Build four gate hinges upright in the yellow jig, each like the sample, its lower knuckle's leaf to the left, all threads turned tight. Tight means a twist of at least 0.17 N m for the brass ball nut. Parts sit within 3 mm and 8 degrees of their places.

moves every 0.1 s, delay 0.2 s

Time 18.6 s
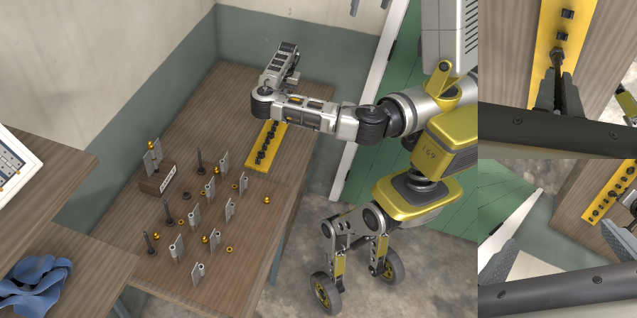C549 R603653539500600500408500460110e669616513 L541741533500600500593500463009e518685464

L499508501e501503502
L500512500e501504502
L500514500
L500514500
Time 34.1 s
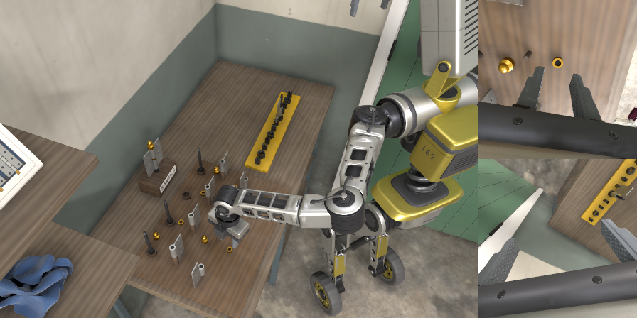C549 R603653538500600500408500460110e668617513 L492754386500600500579500439035e558679366

hold
hold
L500512500500501500500
L500523500
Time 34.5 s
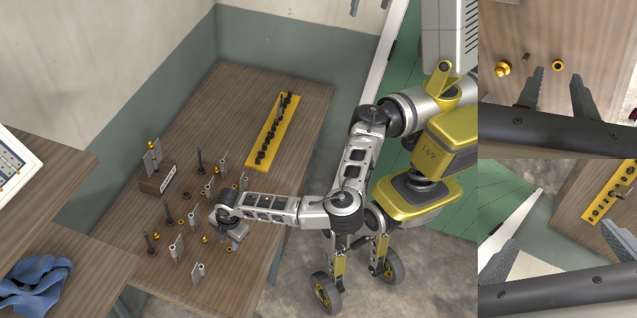C549 R603653539500600500408500460110e669616513 L492756386500600500579500439035e558680366

L500525500
L500520500
L500511500
L500504500
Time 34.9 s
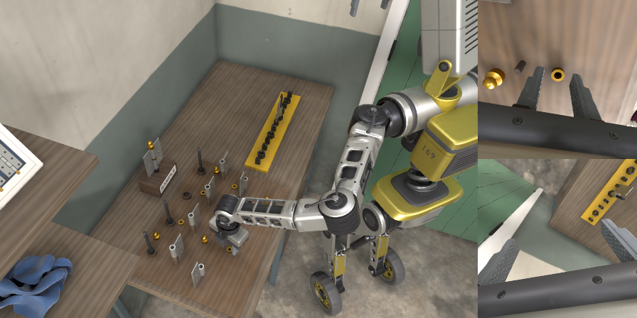C549 R603653539500600500408500460110e669616513 L492765386500600500579500438035e556683367

hold
L500500500500500500464
hold
hold
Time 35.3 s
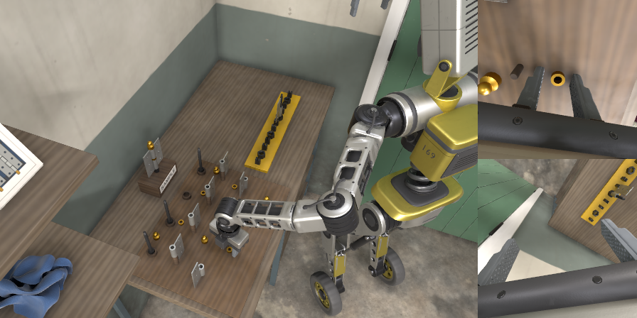C549 R603653539500600500408500460110e669616513 L492767386500600500579500439035e556684367

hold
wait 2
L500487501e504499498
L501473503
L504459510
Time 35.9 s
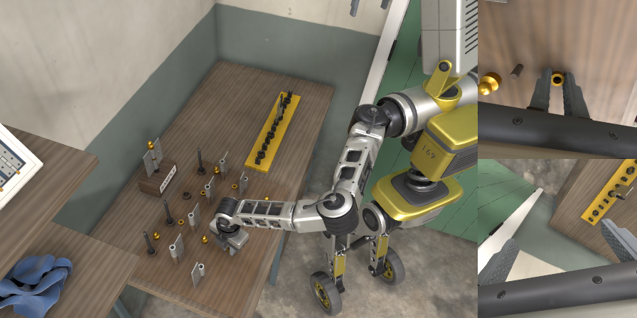C549 R603653539500600500408500460110e669616513 L492767386500600500579500439016e556684367

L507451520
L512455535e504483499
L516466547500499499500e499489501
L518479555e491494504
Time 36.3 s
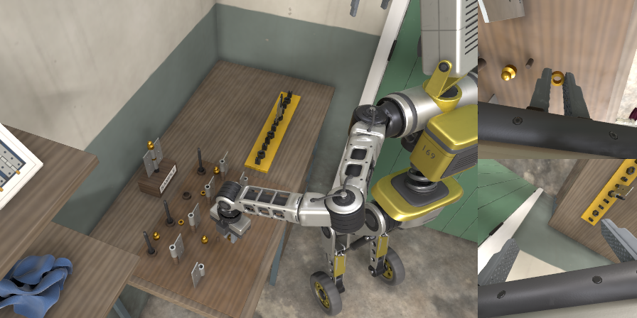C549 R603653538500600500408500460110e668616513 L493751391499600500579500438017e559677366

L519488560501499499500e484497507
L519493561501499500500e479499510
L520494561e474501513
L520493561500499500500e468504518
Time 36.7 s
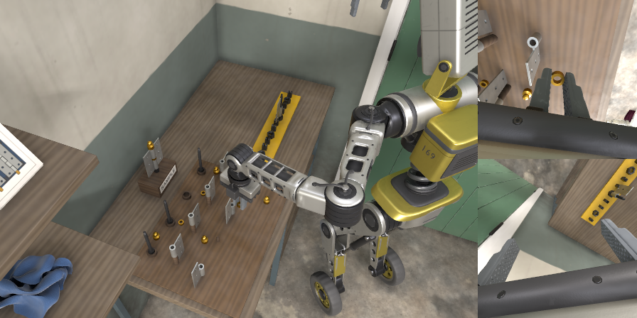C549 R603653538500600500408500460110e668616513 L501740413500600500580500439017e555674367

L519493561
L520494560501499499500
L520494560501499499500
L520493561500499500500
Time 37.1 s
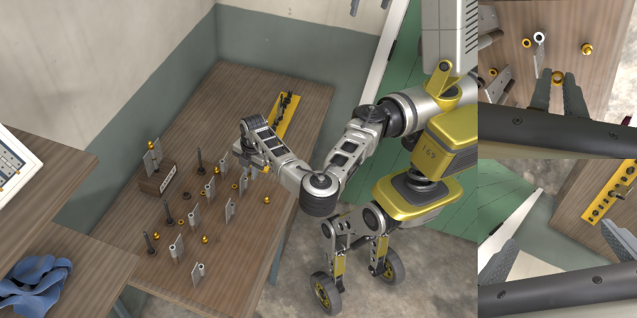C549 R603653538500600500408500460110e669616513 L509737439499600499580500440016e542675376

L520493561500499500500
L520494560
L519494560501499500500
L519493561501498500500
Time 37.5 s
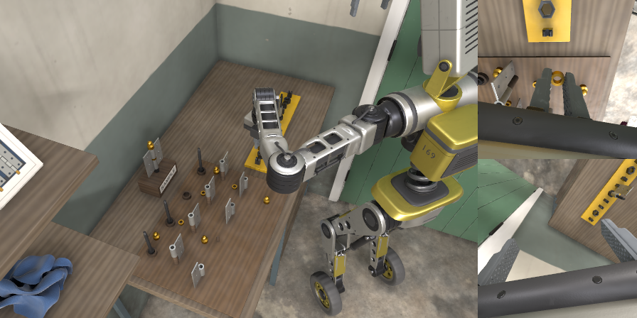C549 R603653539500600500408500460110e669616513 L518734466500600499581500441016e524677394

L520493561
L520493560500499500500e488505567
L520493560e494501566
L520493561
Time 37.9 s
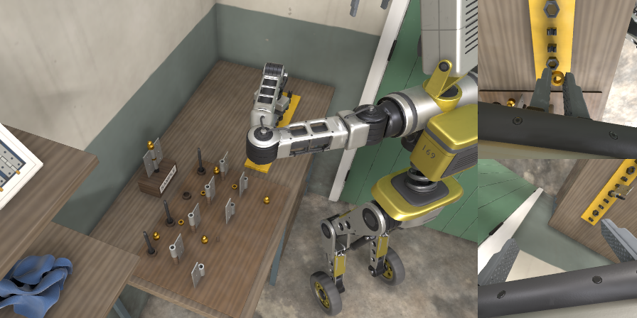C549 R603653539500600500408500460110e669616513 L527731492500600500582500443016e514681421

L519493560501499500500
L518494556
L516497548
L511505532
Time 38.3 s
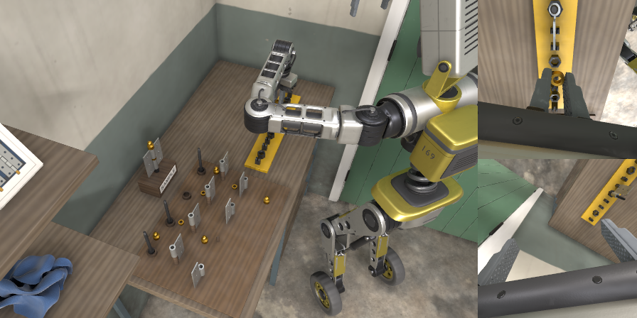C549 R603653539500600500408500460110e668617513 L536728518501600499583499444016e514681450

L505511516
L501509505
hold
L500501499
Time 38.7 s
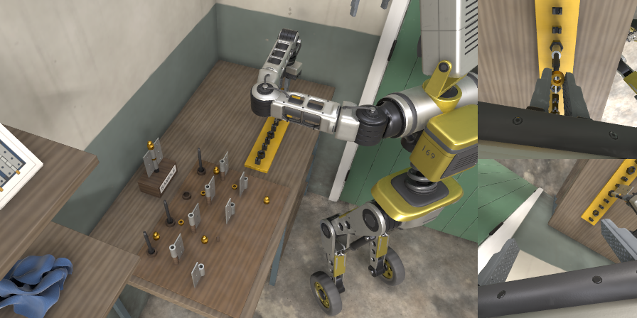C549 R604653539500600500408500460110e668617513 L541730533500600500583500445016e518682464

hold
hold
hold
L499507500
L499513500
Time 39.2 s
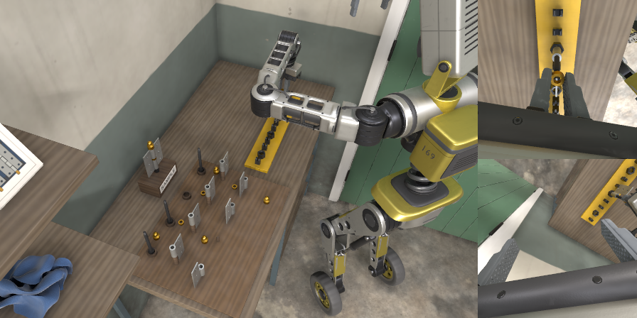C549 R603653539500600500408500460110e668617513 L541731533500600500583500444016e518682464

L499518500
L500520500
L500527500
L500531500
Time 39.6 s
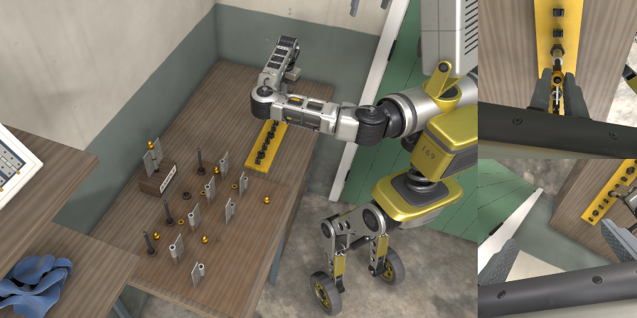C549 R603653539500600500408500460110e668617513 L541737533500600500583500444016e518684464

L500527500
L500518500
L500509500
hold
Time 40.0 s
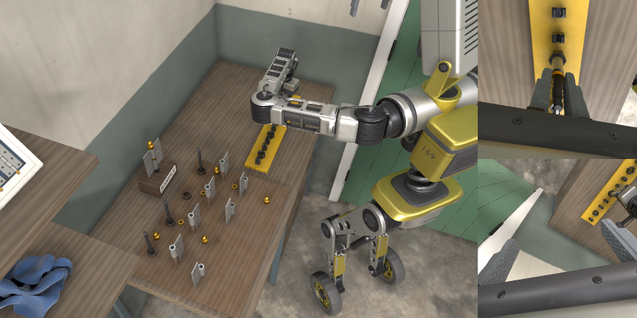C549 R603653539500600500408500460110e668617513 L541748533500600500583500444016e519689464

hold
hold
L500501500500499500517
hold
hold
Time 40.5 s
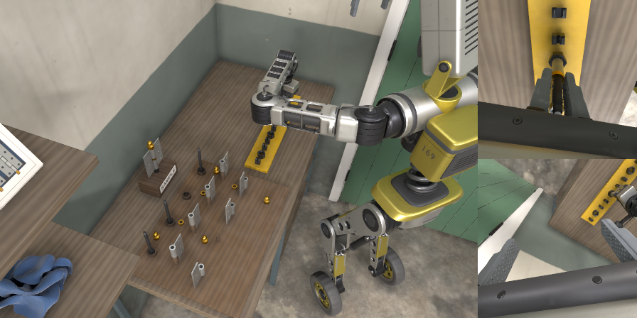C549 R604653538500600500408500460110e668617513 L541749533500600500583500444016e519690464

hold
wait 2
L500491500
L499480499
L496464494
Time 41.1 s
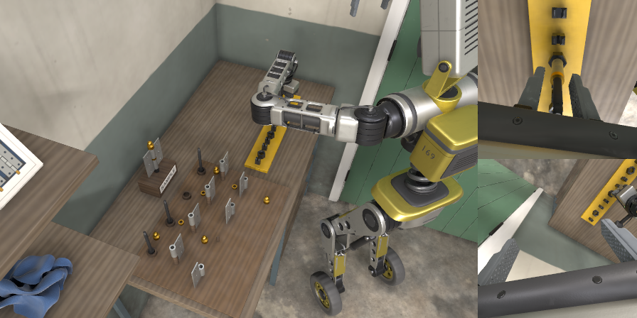C549 R603653539500600500408500460110e668617513 L541750533500600500584500445033e519690464

L491453486499500500510
L481459470500498500500
L472475455500497500500
L465491447499497500500e488492442
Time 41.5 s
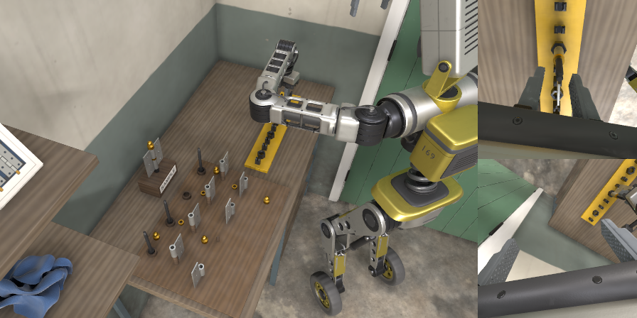C549 R604653539500600500408500460110e668617513 L538733529500600500584500445043e516683457

L464501445499497500500
L464505445499497500500
L465506444499497500500
L464505444500497500500
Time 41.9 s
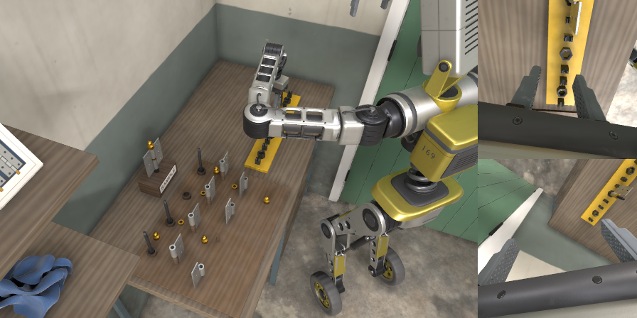C549 R603653538500600500408500460110e668616513 L525729509500600500586500449043e512681438

L464505445500497500500
L465504445499497500500
L465504445499497500500
L464504445500497500500
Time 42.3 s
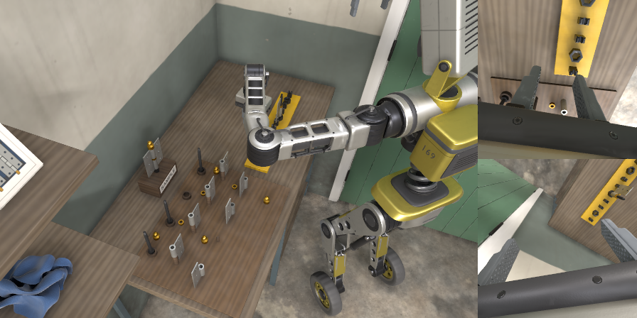C549 R603653538500600500408500460110e668616513 L509732485500600501588500453043e516680413

L464505445500497500500
L464505445500497500500e518498471
L465504445499497500500e516500477
L467505449499497500500e513499483
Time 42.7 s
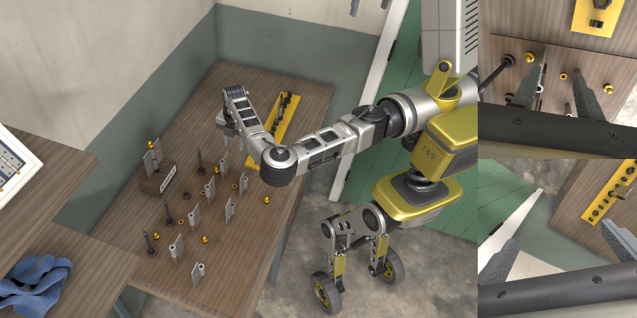C549 R603653538500600500408500460110e668616513 L494734461500600500590500457043e524677395

L471506455e510497488
L481510470500498501500e505499494
L491513486e502502497
L497510496e500501500
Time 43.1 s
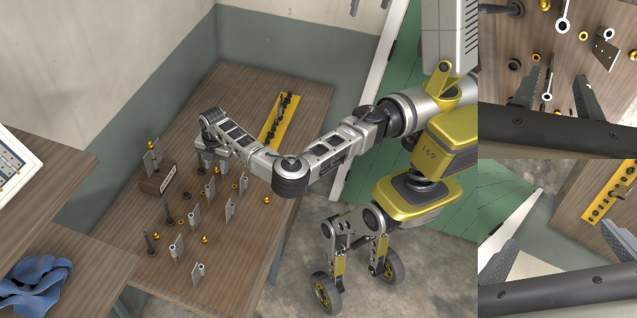C549 R603653538500600500408500460110e668616513 L479736439501600500592499460043e529676388

hold
hold
hold
L500516500
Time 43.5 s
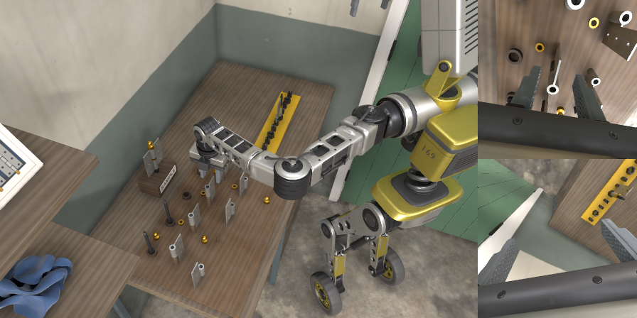C549 R603653539500600500408500460110e668616513 L477740435500600500592500462043e530677387

L499531499500501500500
L499533499
L500526500
L501515500
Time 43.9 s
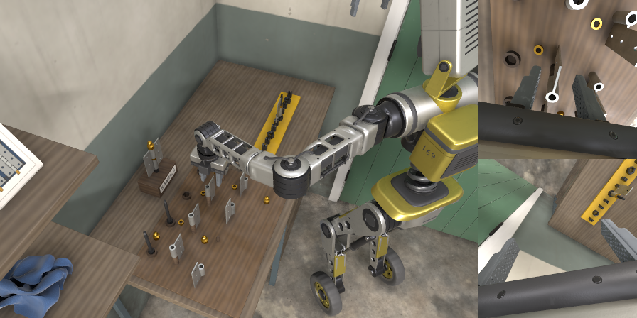C549 R604653539500600500408500460110e668616513 L477746435500600500592500461043e529677388

hold
hold
L500500500500500500460
L500500500500500500460
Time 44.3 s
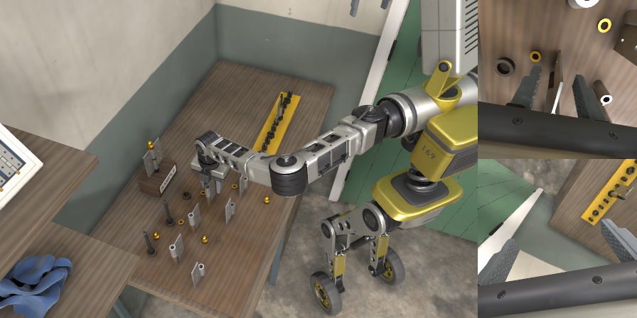C549 R603653539500600500408500460110e668616513 L477753435500600500592500461043e528677389

L500500500500500500471
hold
hold
hold
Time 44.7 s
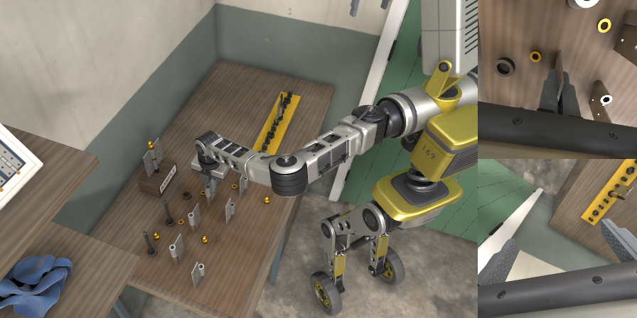C549 R603653539500600500408500460110e668616513 L477753435500600500592500461002e528677389

L500484500
L500467500
L500452500e505500494
L502445503e502502497
L511451517
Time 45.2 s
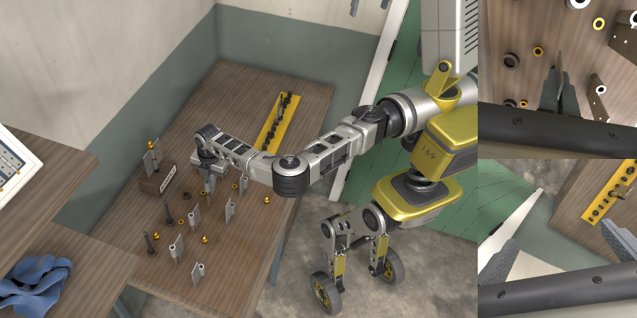C549 R603653539500600500408500460110e668616513 L477744435500600500592500461002e529676388

L521464533
L529479547
L533489553
L534493555500499499500
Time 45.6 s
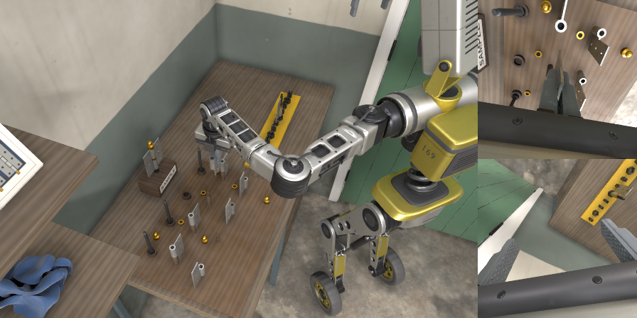C549 R603653538500600500408500460110e668616513 L483725445499600500592501461002e529676388

L535493555
L535493556
L535493556
L535492555
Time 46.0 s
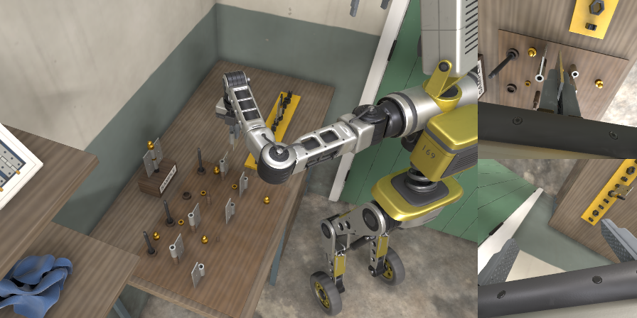C549 R603653538500600500408500460110e668616513 L498722468500600500592500462002e522677399

L535492555
Re500500499 L535493555e489502555
L535493555e493500557
L535492555e497499559
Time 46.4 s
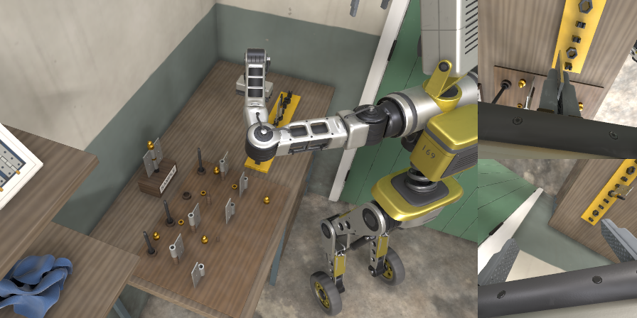C549 R603653538500600500408500460110e668616513 L514719492500600500592500462002e514680419

L535493555e502499560
L535493555e510496561
L534493555501499500500
L532494551
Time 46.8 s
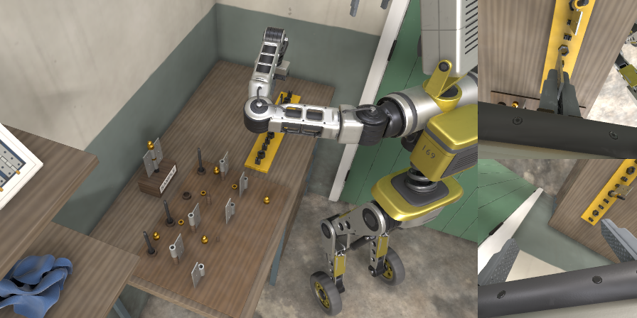C549 R603653539500600500408500460110e668616512 L529716516500600499592499462002e513680445

L529496545e519491545
L519503530e514490529
L509510515e506497511
L502509504e501501502
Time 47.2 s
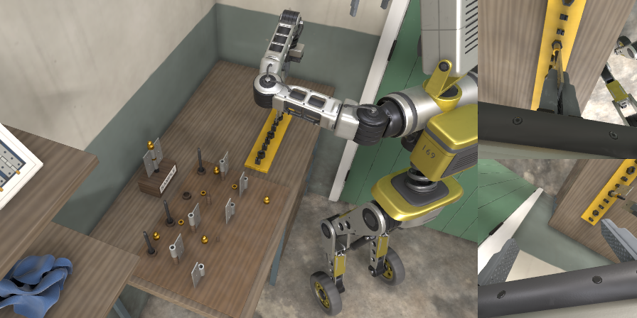C549 R603653539500600500408500460110e668616512 L542714537500600500593500462002e520677468

L499503500500500500500
L499500500
hold
L500502500
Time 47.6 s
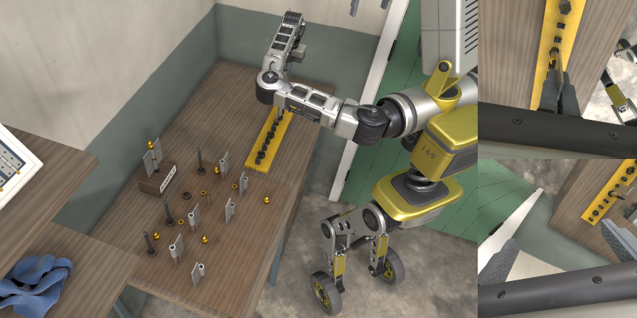C549 R603653538500600500408500460110e668616512 L543717539500600500593500462002e522676472

L500511499
L499522499
L499531500
L500534500
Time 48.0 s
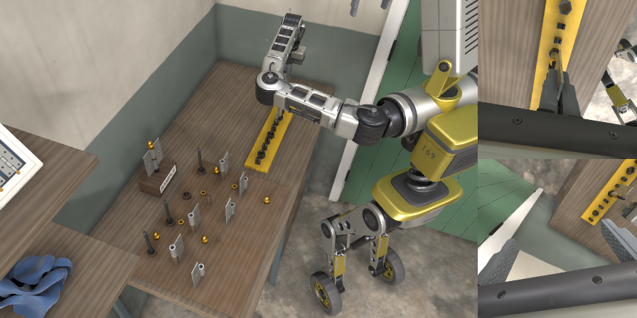C549 R603653539500600500408500460110e668616512 L543720539500600500593500462002e522677471

L500528500
L500521500
L500518500
L500519500
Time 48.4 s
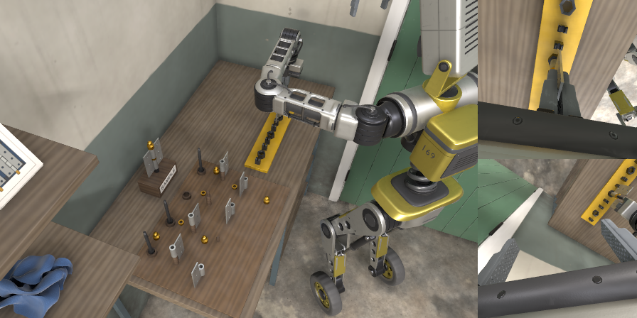C549 R603653539500600500408500460110e668616512 L543733539500600500593500462002e521683471

L500521500
L500522500
L501520500
L500515500
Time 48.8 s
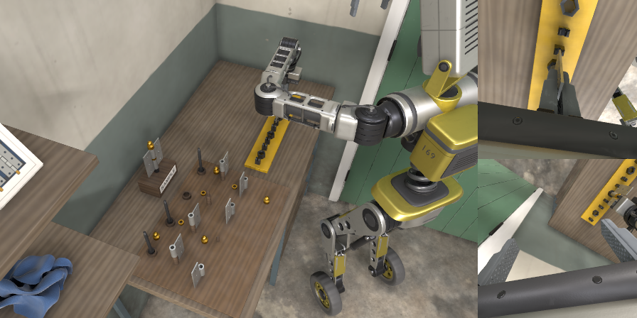C549 R603653539500600500408500460110e668616512 L543742539500600500593500462002e522686470

L500507500
hold
hold
L500500500
hold
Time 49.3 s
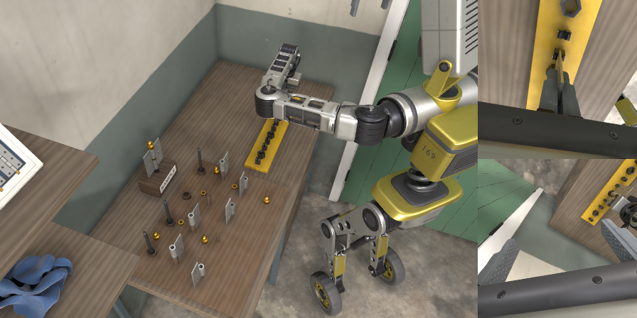C549 R604653538500600500408500460110e668616512 L543747539500600500593500462002e522689470

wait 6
L500500500500500500516
hold
hold
hold
hold
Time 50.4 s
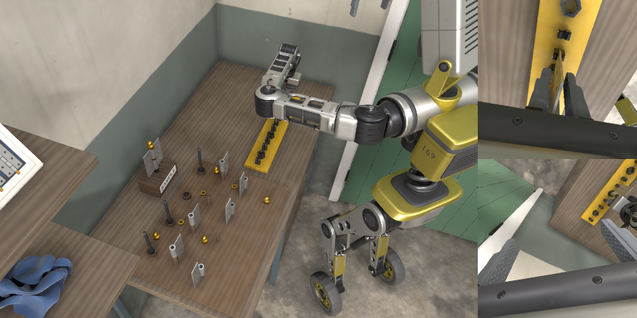C549 R603653539500600500408500460110e668616512 L543747539500600500593500462018e522689470

hold
L500492500
L500482500
L500469500
L499460497500500500527
L496455487
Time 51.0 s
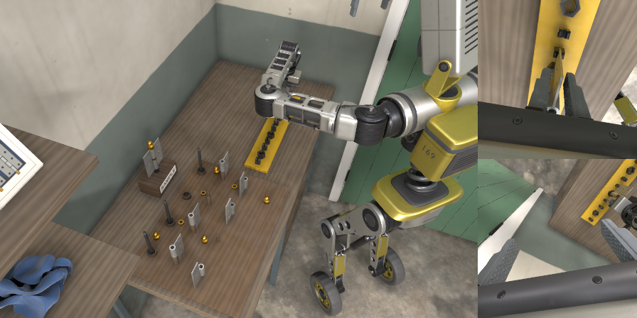C549 R603653539500600500408500460110e668616512 L543743539500600500593500462018e522688470

L492459473
L487480458
L484503446
L482515441
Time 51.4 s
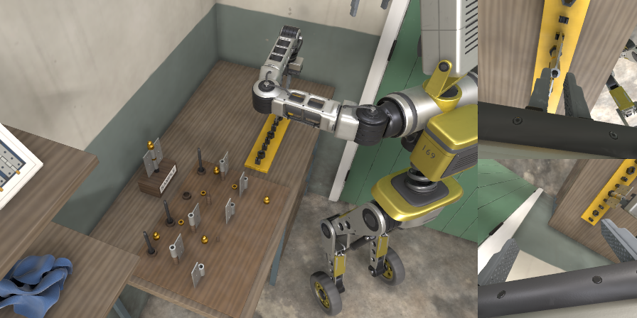C549 R604653539500600500408500460110e668616513 L541724531500600501593500462018e517680460

L482517440
L483518440
L483518441
L482517441
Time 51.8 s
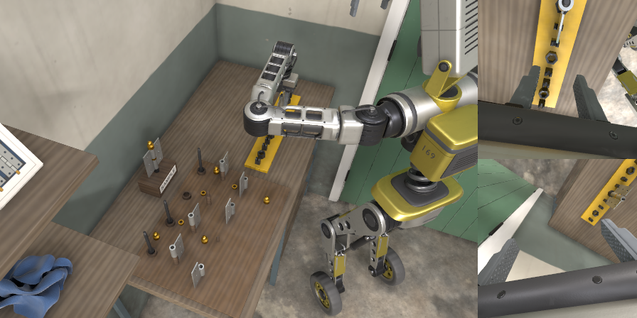C549 R603653539500600500408500460110e668616513 L534729509500600501593500462045e512682440

L482517441499501500500
L482517441
L483517441
L483517441e531489446
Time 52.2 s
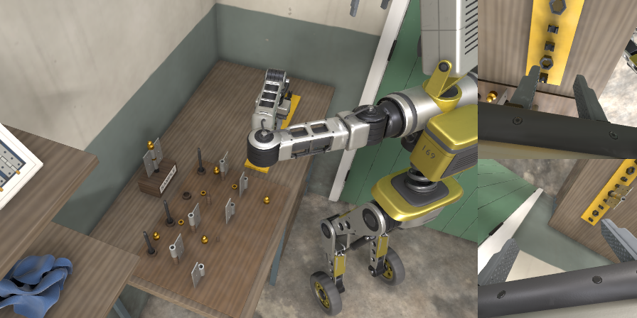C549 R603653538500600500408500460110e668616513 L526737484500600500592500462045e516680412

L484517441e535490451
L490516440e540488454
L499516440e543485458
L509515445e542486467
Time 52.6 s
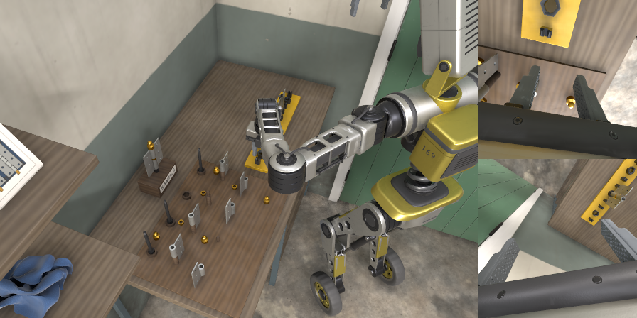C549 R603653539500600500408500460110e668616513 L519744458500600500592500462045e529675388

L515515454e539486473
L512516471e523493486
L506515487
L502509496
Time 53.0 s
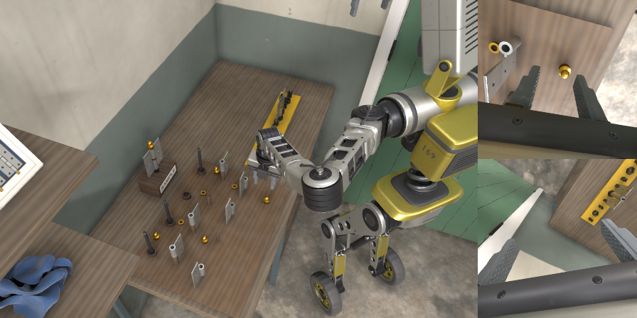C549 R603653538500600500408500460110e668616513 L521751435500600500592500462045e547669373

L500503499
hold
hold
L500513500
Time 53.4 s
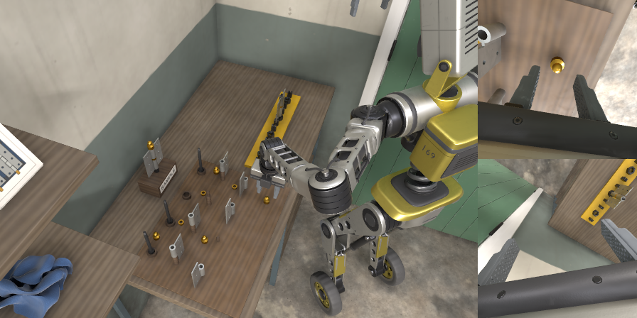C549 R603653539500600500408500460110e668616513 L523755431500600500592500462045e549669372

L500525500
L499527500
L500521500e491507505
L500512500
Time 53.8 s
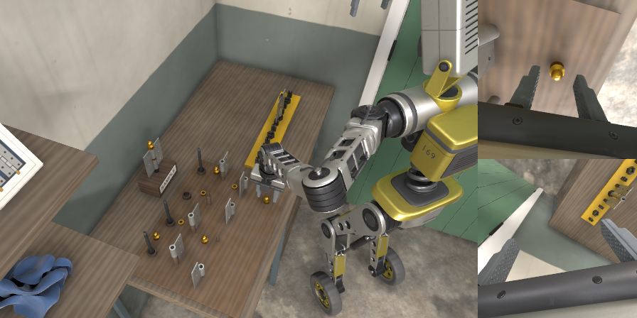C549 R603653539500600500408500460110e668616513 L523762431500600500592500462045e546669373

hold
hold
L500499500500501500460
L500500500500501500460
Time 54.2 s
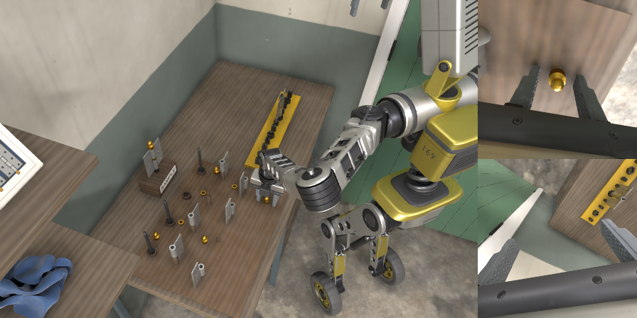C549 R603653539500600500408500460110e668616512 L523766431500600500592500462045e543671375

L500500500500500500463
hold
hold
hold
hold
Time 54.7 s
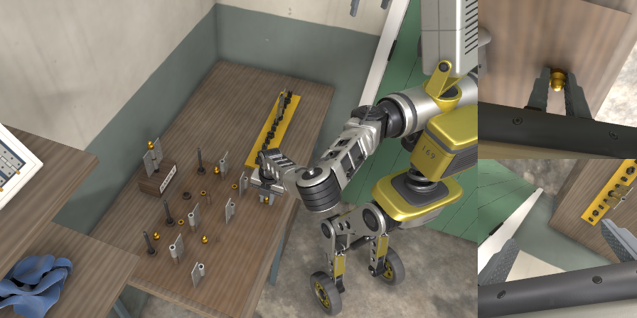C549 R603653539500600500408500460110e668616512 L523766431500600500592500461020e543671375

hold
L499487503500498500500
L496475509500494500500
L490472524500483500500
L484475540500472500500e475513517
L487479548500465500500e468517525
